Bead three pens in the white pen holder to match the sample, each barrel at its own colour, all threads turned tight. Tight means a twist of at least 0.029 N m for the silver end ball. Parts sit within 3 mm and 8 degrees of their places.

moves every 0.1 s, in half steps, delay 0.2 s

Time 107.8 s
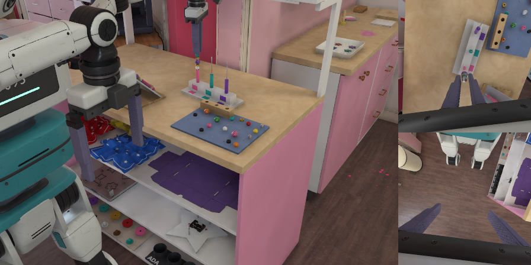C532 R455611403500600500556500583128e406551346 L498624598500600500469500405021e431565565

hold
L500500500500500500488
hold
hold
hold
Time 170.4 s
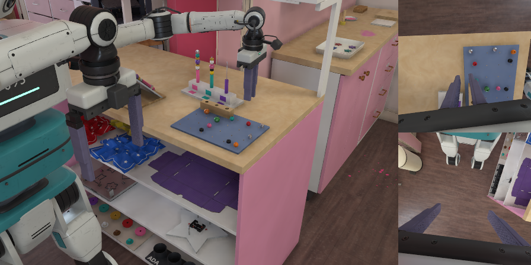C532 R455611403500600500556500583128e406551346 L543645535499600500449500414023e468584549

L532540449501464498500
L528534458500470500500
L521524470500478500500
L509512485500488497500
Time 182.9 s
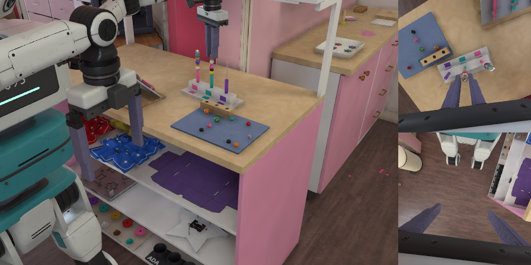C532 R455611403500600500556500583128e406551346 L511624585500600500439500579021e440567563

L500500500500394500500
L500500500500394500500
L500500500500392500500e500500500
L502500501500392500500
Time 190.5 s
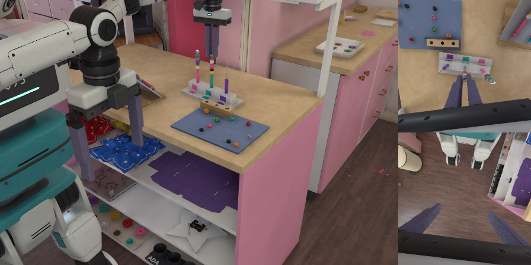C532 R455611403500600500556500583128e406551346 L511624585500600500417500556013e440567562

L500500500500540500500
hold
hold
L502500501501500498510
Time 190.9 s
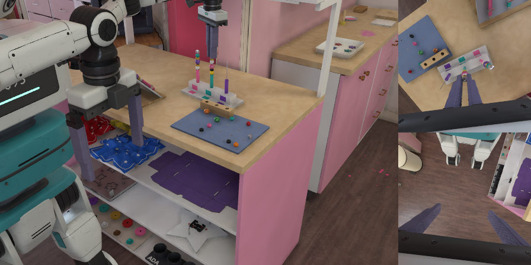C532 R455611403500600500556500583128e406551346 L511624585500600500452500588013e441568563

L500500500501500498508
L500500500
hold
L500500500500492500500
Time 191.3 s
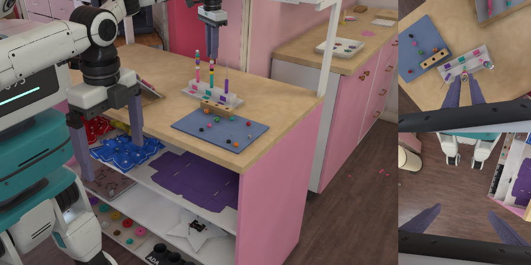C532 R455611403500600500556500583128e406551346 L511624585500600500452500588023e440567563

L500500500500454500500
L500500500500414500500
L500500500500396500500
L500500500500394500500e500502500
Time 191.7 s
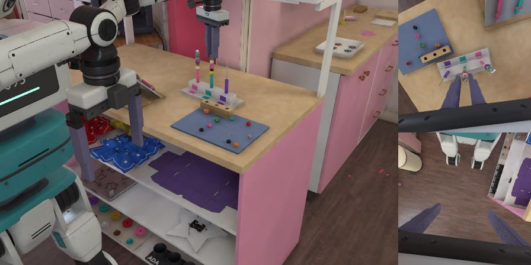C532 R455611403500600500556500583128e406551346 L512624585500600500433500574021e440567563

L500500500500394500500
L500500500498394499500
L500500500498394499500
L500500500500394500500
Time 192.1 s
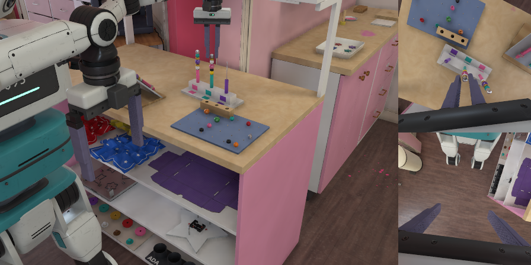C532 R455611403500600500556500583128e406551346 L512624585500600500400500503021e440567563

L500500500500394500500e500500500
L500500500500392500500
L500500500500392500500
L500498500500402500500
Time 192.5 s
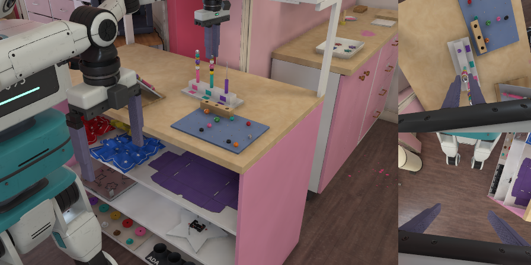C532 R455611403500600500556500583128e406551346 L511624585500600500429500430021e440565562

L500498500500440500500
L500500500500478500500
hold
hold
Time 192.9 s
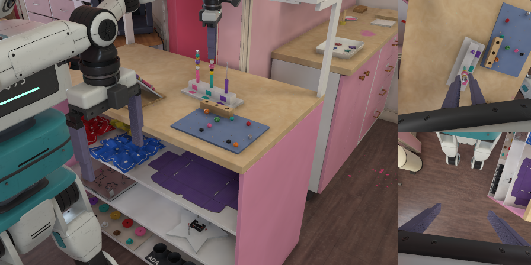C532 R455611403500600500556500583128e406551346 L511624585500600500479500402021e441564562

L500500500500500500488
hold
hold
hold
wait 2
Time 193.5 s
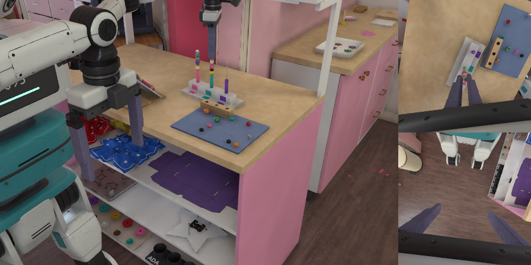C532 R455611403500600500556500583128e406551346 L511624585500600500479500402013e441564562

L500500500500508500500
L500500500500546500500
L500500500500586500500e499508502
L500500500500602500500
L500500500500606500500
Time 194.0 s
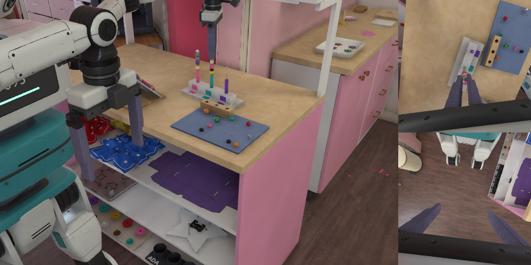C532 R455611403500600500556500583128e406551346 L511624585500600500465500406013e441564562

L500500500500606500500
L500500500500606500500e499508502
L502500501500606500500
L502500501500606500500
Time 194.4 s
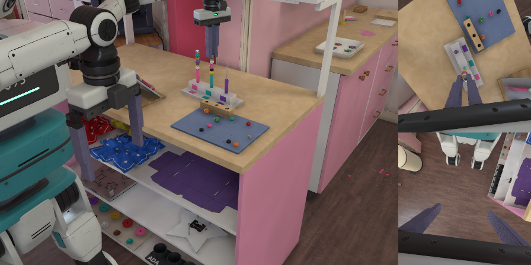C532 R455611403500600500556500583128e406551346 L511624585500600500409500459013e440565562

L500500500500608500500
L500500500500608500500e499508502
L500500500500606500500
L500500500500598500500
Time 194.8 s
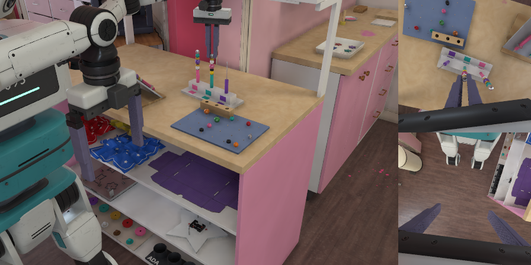C532 R455611403500600500556500583128e406551346 L511624585500600500407500538013e441566562

L500500500500562500500
hold
hold
L501500498500500500500
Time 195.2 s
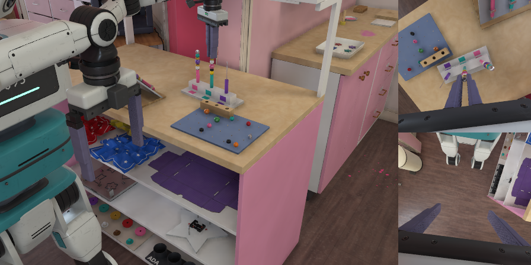C532 R455611403500600500556500583128e406551346 L511624585500600500451500587013e441567563

L501500498500500500510
L500500500500500500508
hold
hold
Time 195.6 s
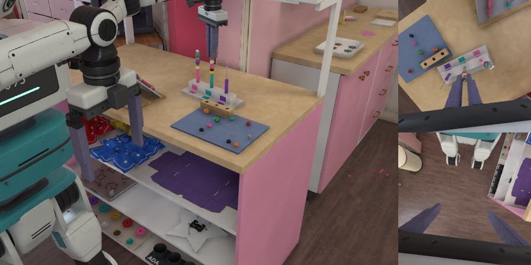C532 R455611403500600500556500583128e406551346 L511624585500600500452500588013e441567563

L500500500500492500500
L500500500500456500500
L500500500500416500500e496500499
L500500500500398500500
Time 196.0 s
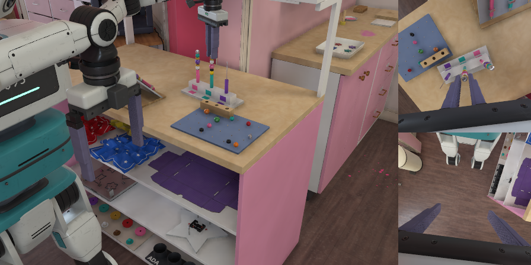C532 R455611403500600500556500583128e406551346 L511624585500600500446500584021e441567563

L500500500500394500500
L500500500500392500500
L500500500500394500500e500498500
L500500500500394500500
